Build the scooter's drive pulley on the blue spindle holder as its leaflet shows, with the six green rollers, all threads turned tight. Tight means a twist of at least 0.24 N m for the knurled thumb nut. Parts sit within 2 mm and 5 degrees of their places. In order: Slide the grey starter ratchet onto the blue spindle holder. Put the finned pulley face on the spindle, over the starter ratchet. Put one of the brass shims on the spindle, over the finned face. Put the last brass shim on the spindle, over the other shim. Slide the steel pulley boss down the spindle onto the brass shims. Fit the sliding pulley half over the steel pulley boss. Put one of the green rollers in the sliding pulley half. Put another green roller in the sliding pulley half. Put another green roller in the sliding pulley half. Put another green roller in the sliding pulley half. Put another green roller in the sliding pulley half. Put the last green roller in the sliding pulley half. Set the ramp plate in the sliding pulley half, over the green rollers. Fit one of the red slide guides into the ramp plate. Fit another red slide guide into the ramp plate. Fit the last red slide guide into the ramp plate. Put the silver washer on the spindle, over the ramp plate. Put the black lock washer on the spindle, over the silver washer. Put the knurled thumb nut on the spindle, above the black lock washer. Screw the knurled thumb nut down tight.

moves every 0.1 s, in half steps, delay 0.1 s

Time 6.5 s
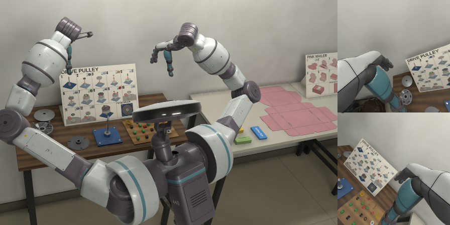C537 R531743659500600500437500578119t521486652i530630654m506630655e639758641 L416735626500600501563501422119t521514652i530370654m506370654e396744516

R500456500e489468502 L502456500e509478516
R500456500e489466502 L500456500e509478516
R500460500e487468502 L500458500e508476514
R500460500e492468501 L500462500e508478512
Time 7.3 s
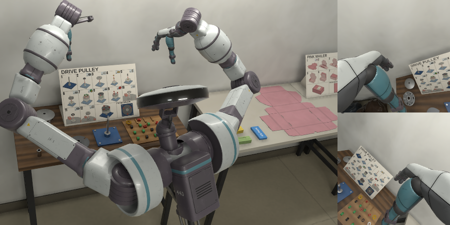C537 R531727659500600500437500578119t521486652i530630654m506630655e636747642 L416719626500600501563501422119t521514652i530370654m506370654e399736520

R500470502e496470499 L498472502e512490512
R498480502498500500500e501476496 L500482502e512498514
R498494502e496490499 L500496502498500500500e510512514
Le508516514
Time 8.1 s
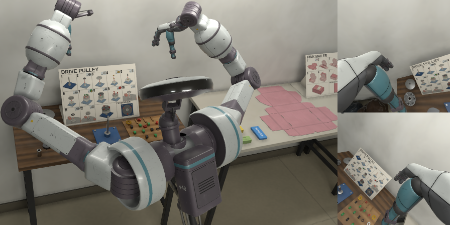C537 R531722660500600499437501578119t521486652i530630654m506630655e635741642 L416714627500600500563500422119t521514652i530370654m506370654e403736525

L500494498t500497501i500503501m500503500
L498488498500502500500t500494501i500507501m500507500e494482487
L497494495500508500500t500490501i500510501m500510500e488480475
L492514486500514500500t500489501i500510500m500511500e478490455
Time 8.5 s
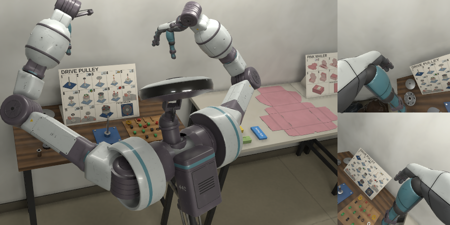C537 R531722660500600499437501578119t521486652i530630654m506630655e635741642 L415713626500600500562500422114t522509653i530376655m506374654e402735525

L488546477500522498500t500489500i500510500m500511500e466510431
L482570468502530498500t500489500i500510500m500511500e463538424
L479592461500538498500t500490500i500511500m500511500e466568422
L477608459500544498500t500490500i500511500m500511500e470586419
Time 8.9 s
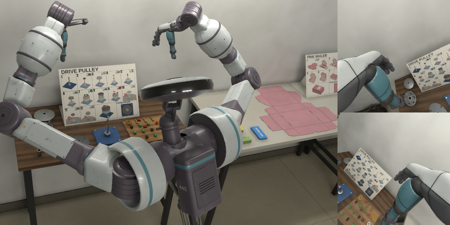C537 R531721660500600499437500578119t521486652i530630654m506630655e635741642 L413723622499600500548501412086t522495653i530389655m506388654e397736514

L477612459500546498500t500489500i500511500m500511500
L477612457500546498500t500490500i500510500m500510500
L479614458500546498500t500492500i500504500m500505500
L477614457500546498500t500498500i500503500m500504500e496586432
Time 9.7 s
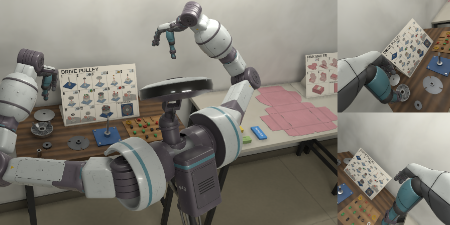C537 R531721660500600499437500578119t521486652i530630654m506630655e634741642 L403770605500600501484501401056t522481654i530405655m506404654e391772482

L487620473498536498500
L486620475498534500500
L489620482500530500500
L493620484500528500500e515542474
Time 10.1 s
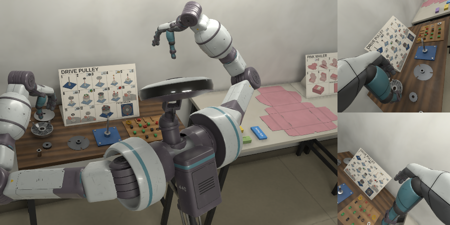C537 R531721660500600499437500578119t521486652i530630654m506630655e634741642 L401792601500600500464500407056t522480653i530404655m506404654e393780475

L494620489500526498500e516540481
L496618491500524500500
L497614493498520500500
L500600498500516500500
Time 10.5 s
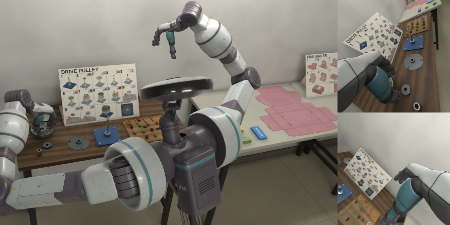C537 R531721660500600499437500578119t521486652i530630654m506630655e635741642 L400819598500600500446500416056t522480653i530404655m506404654e397791471

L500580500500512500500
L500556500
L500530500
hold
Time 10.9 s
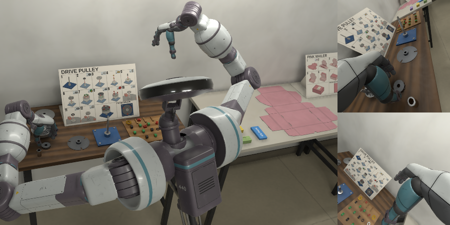C537 R531721660500600499437501578119t521486652i530630654m506630655e635741642 L400831599500600500442500419056t522480653i530404655m506404654e399796471

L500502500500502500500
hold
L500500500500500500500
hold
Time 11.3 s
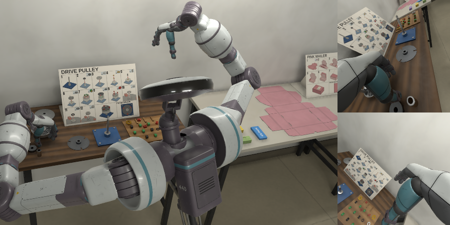C537 R531721660500600499437500578119t521486652i530630654m506630655e635741642 L400831598500600500441500419056t522480653i530404655m506404654e399796471

hold
L496488499
L492480497
L478476488
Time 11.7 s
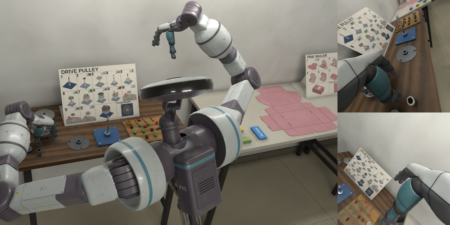C537 R531721660500600499437501578119t521486652i530630654m506630655e635741642 L399829598500600500442500419056t522480653i530404655m506404654e399796471

L461486479
L439492466
L426500460e490482476
L426506460e490482476
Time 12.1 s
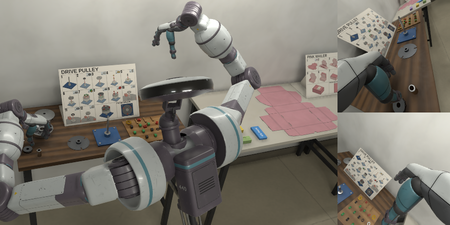C537 R531721660500600499437500578119t521486652i530630654m506630655e635741642 L391827594500600500441500419056t522480653i530404655m506404654e398794469

L437510466
L463516481
L481520490
L496516497
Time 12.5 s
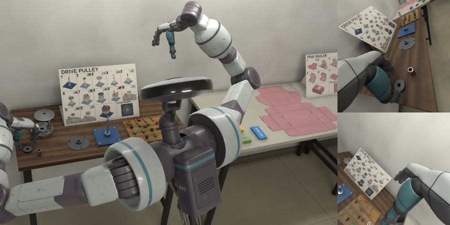C537 R531721660500600499437500578119t521486652i530630654m506630655e634741642 L380830588501600500441501419056t522480653i530404655m506404654e397792465

L498506500500500502500
hold
L500500500
hold
L502502498
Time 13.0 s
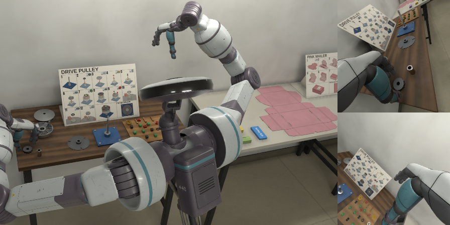C537 R531721660500600499437501578119t521486652i530630654m506630655e634741642 L379831588500600500441500419056t522480653i530404655m506404654e397792465

L504506499
L507508497
L507510497
L505510497
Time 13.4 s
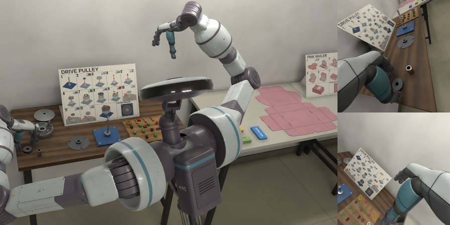C537 R531721660500600499437501578119t521486652i530630654m506630655e634741642 L380832588500600500441500419056t522480653i530404655m506404654e397793464

L505512497
L502512498
L502512498
L500512500
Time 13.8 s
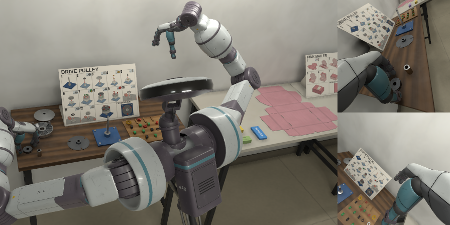C537 R531721660500600499437501578119t521486652i530630654m506630655e634741642 L381835587500600500441500419056t522480653i530404655m506404654e398794463

L500512500
L500512500
L500512500
L500508500
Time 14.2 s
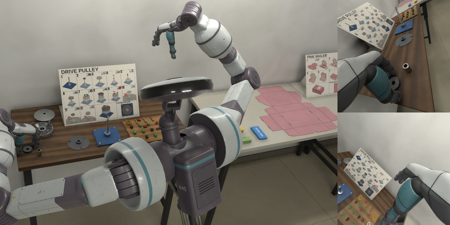C537 R531721660500600499437501578119t521486652i530630654m506630655e634741642 L381837587500600500441500419056t522480653i530404655m506404654e398794463

L500500500i500499500
hold
hold
hold
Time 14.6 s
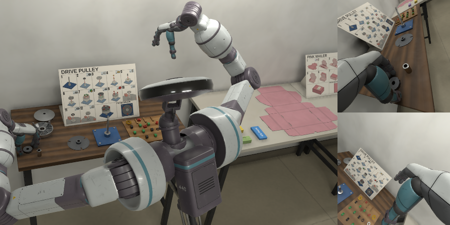C537 R531721660500600499437501578119t521486652i530630654m506630655e634741642 L381837587500600500441500419056t522480653i530404655m506404654e398795463

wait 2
Lt500497500i500504500m500503500
Lt500495500i500505500m500505500
Lt500495500i500505500m500505500
Lt500495500i500506500m500505500
Lt500496500i500506500m500505500
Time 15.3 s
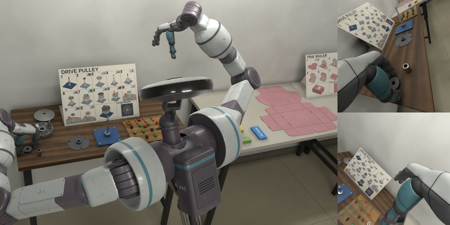C537 R531721660500600499437501578119t521486652i530630654m506630655e634741642 L381837587500600500441500419048t522476654i530408655m506408654e398795463

Lt500496500i500506500m500505500
Lt500496500i500506500m500505500
Lt499495500i500506500m500505500
Lt499499500i500501500m500505500
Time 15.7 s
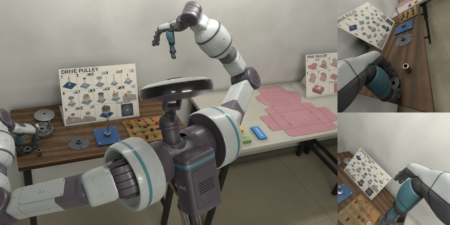C537 R531721660500600499437501578119t521486652i530630654m506630655e634741642 L381837587500600500441500419038t522472654i530414655m506414654e398795463

Lt500497499i500503499m500501500
Lt501491498i500507498m500502499
Lt501484496i500511497m500503498
L500496498m500504498
L500486500t501484497
L506472503i499511498m500505499
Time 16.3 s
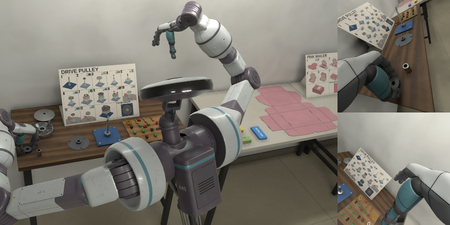C537 R531721660500600499437501578119t521486652i530630654m506630655e634741642 L381837587500600500441500419034t522470653i530416655m506416654e398795463

L517460509
L535454519
L559456533t502483496i500512497
L581460546m501505498
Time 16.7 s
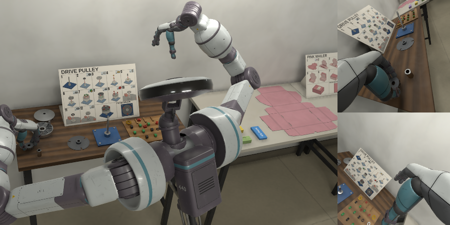C537 R531721660500600499437501578119t521486652i530630654m506630655e634741642 L384830589500600500441500419033t522470653i530416655m505416655e397793464

L600462555
L609458561e501500549
L614454564
L614452564500500498500
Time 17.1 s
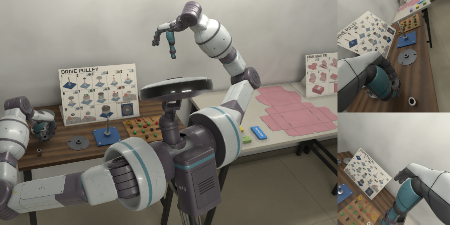C537 R531721660500600499437501578119t521486652i530630654m506630655e634741642 L406821600499600500441500419033t522470653i531417655m506416654e398793474

L614456564
L614456564
L614456564
L614454564e515492584
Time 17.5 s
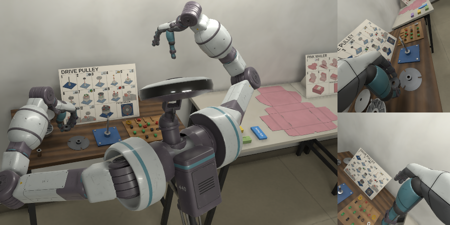C537 R531721660500600499437501578119t521486652i530630654m506630655e634741642 L429812612500600500442500419033t522470653i531417655m506416654e401794490

L614454564
L613454562
L605458558
L591466549
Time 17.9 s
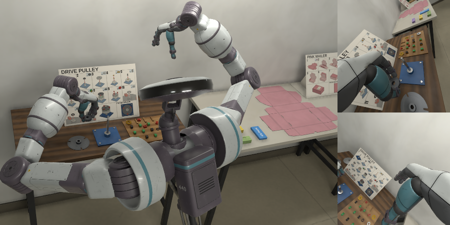C537 R531721660500600499437501578119t521486652i530630654m506630655e634741642 L450804623500600500441500419033t522470653i531417655m506416654e404792504

L572476540
L550492528
L526506515
L509514504
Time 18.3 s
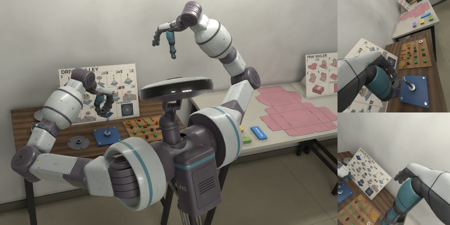C537 R531721660500600499437501578119t521486652i530630654m506630655e634741642 L465799631500600500441500419033t522470653i531417655m506416654e409791516

hold
hold
hold
hold
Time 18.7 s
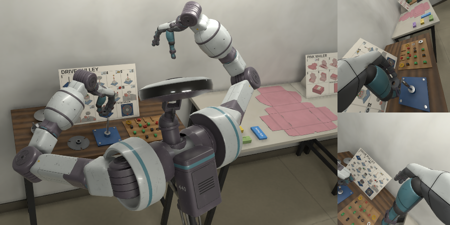C537 R531721660500600499437501578119t521486652i530630654m506630655e634741642 L466801631500600500441500419033t522470653i531417655m506416654e410792516

L512498492
L523498484
L528498481
L525500484498500498500
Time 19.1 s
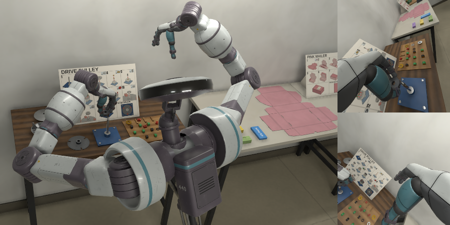C537 R531721660500600499437501578119t521486652i530630654m506630655e634741642 L469801630500600500441500419033t522470653i531417655m506416654e410793516

L516506491
L507514497
L500524500
L498530500
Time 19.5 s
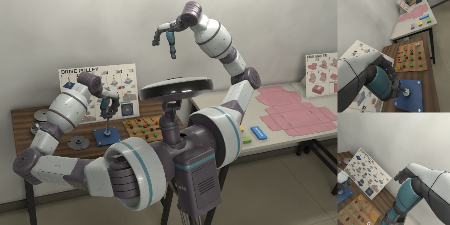C537 R531721660500600499437501578119t521486652i530630654m506630655e634741642 L472802628501600499442500419033t522470653i531417655m506416654e411795515

L500530500
L500528500
L500538500e500512488
L500550500
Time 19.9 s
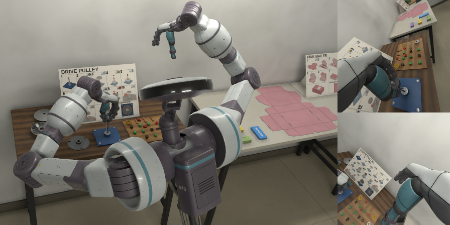C537 R531721660500600499437501578119t521486652i530630654m506630655e634741642 L472808628502600499441500419033t522470653i531417655m506416654e411797514

L498560500
L500562500
L500564498
L500556500
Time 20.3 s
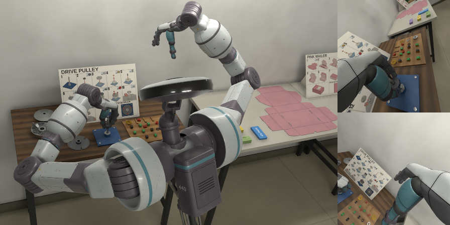C537 R531721660500600499437501578119t521486652i530630654m506630655e634741642 L472819628502600499441500419033t522470653i531417655m506416654e412802510

L500542500
L500526500
L500514500
hold
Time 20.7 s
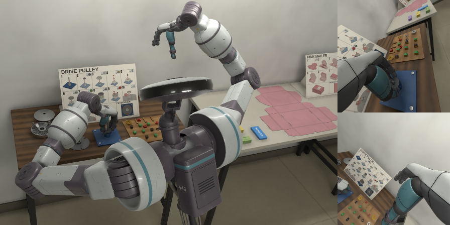C537 R531721660500600499437501578119t521486652i530630654m506630655e634741642 L472828628502600499441500419033t522470653i531417655m506416654e414806508

hold
hold
Lt501492498i499506498m500503499
Lt501500500i500500501m500501500
Lt500501500i500499500m500499500
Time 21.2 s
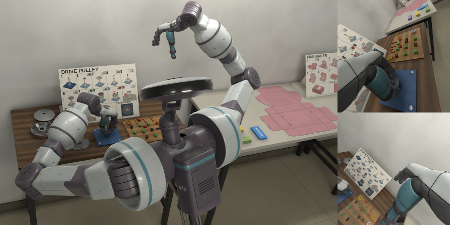C537 R531721660500600499437501578119t521486652i530630654m506630655e634741642 L472829628501600499441500419033t522470653i531417655m506416654e414806508

hold
Lt499500500i500499500m500498500
Lt500501500i500499500
Lt500504500i500495500m500495500
Lt499508500i500491500m500492500
Lt499510500i499489500m500489500
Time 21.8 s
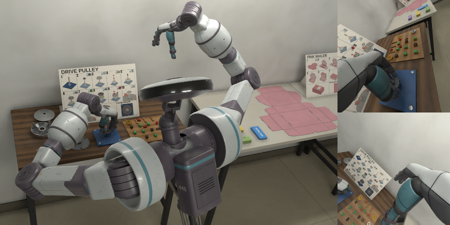C537 R531721660500600499437501578119t521486652i530630654m506630655e634741642 L472829628501600499441500419039t522473654i531413655m506413655e414806508

Lt499510500i499489500m500489500
Lt500510500i499489499m500489500
Lt500511500i500489499m500489500
Lt500511500i500489500m500489500
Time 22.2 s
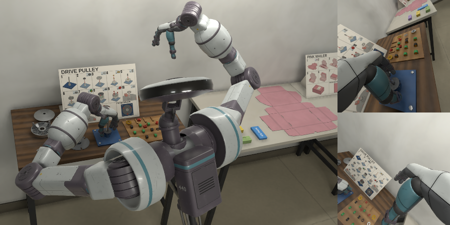C537 R531721660500600499437501578119t521486652i530630654m506630655e634741642 L472829628501600499441500419064t521485654i530400655m506400655e414806508

Lt500512500i500489500m500489500
Lt500512500i500489500m500489500
Lt500512500i500489500m500488500
Lt500511499i500489500m500488500
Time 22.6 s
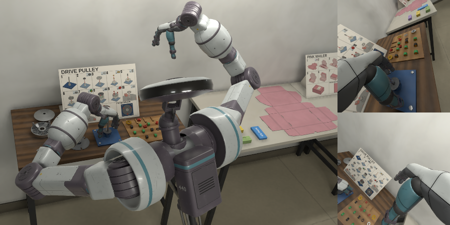C537 R531721660500600499437501578119t521486652i530630654m506630655e634741642 L472829628501600499441500419093t521499654i530386655m506386655e414806508

Lt501510498i500494500m500489499
Lt501507498i500494499m500491499
Li500495499m500495500
hold
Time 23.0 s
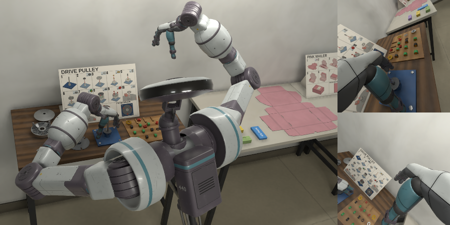C537 R531721660500600499437501578119t521486652i530630654m506630655e634741642 L472829628501600499441500419118t522512652i530375655m506372654e414806508

Lt500501500
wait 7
L500498500
hold
hold
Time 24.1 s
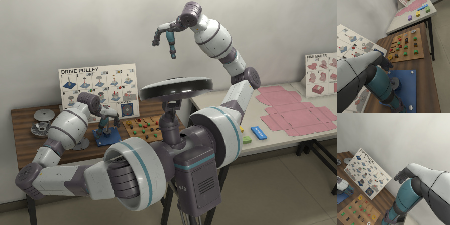C537 R531721660500600499437501578119t521486652i530630654m506630655e634741642 L472829628501600499441500419119t522514652i530370654m506370655e414806508

L502492500
L502478500
L500452500
L498424500
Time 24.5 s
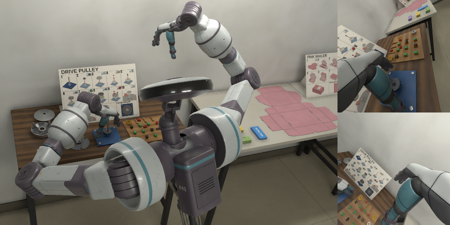C537 R531721660500600499437501578119t521486652i530630654m506630655e634741642 L472827628501600499441500419119t522514652i530370654m506370655e414805508

L494406497
L487406492
L475418481500498500500
L460430472e471460482
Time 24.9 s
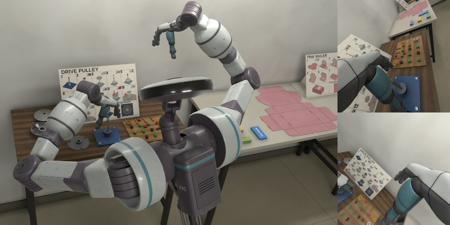C537 R531721660500600499437501578119t521486652i530630654m506630655e634741642 L471810627501600500441501419119t522514652i530370654m506370655e411798512

L446446462
L429460452
L417478442500498500500
L405492433
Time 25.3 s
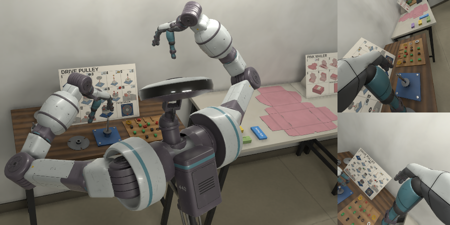C537 R531721660500600499437500578119t521486652i530630654m506630655e634741642 L461799620501600500442501418119t522514652i530370654m506370655e405792506

L398508426
L394518423498498500500
L393524427
L395526432500498500500
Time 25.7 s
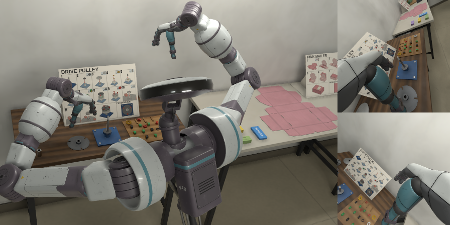C537 R531721660500600499437500578119t521486652i530630654m506630655e634741642 L440799607501600501443501418119t522514652i530370654m506370655e399791487

L399526443500498500500e489488419
L404528458
L410526481
L416530503498498502500
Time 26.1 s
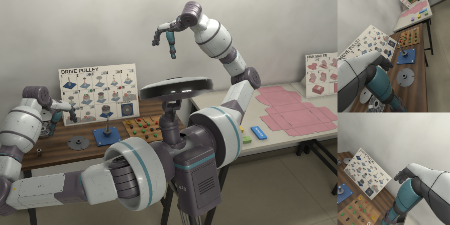C537 R531721660500600499437500578119t521486652i530630654m506630655e634741642 L419804595501600501444502417119t522514652i530370654m506370655e396790470

L420526526500496502500
L428526550
L435528575
L441528599500498502500
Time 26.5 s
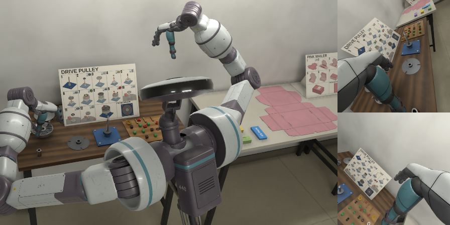C537 R531721660500600499437500578119t521486652i530630654m506630655e634741642 L403810599502600501446502416119t522514652i530371654m506370655e396790473

L448526614
L453526621502498502500e517482619
L455526624
L453524623501496504500
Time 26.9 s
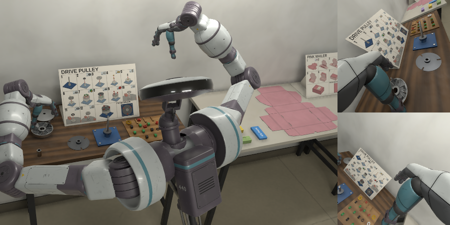C537 R531721660500600499437501578119t521486652i530630654m506630655e634741642 L393815621502600500446502416119t522514652i530370654m506370655e400789495

L457522620
L461522611
L465524601503498505500
L468528588
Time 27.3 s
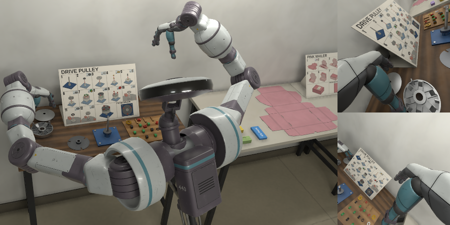C537 R531721660500600499437501578119t521486652i530630654m506630655e634741642 L384821644503600500447501415119t522514652i530371654m506370655e408781522

L475534571
L486536542501498504500
L494532519
L497520504
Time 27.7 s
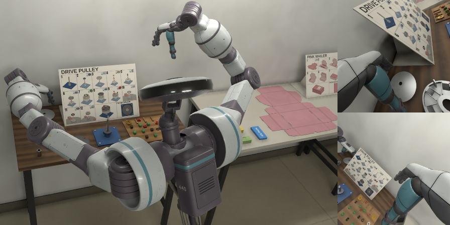C537 R531721660500600499437501578119t521486652i530630654m506630655e634741642 L380827658502600501448502415119t522514652i530370654m506370655e419771542

hold
hold
hold
hold
